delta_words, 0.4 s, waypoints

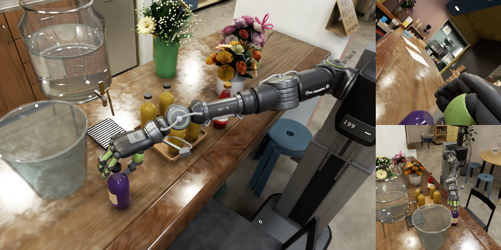R -142 592 452, -39 90 -20, -80 -44 -41, 50, tips 16 17 113, 25 83 113, 6 83 114, -12 46 63, -26 44 58. Camera 744, 5 68 74, 100 -7 0

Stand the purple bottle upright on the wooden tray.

R down 2 open 1t500500500i500500500m500500500r500500501l500500500
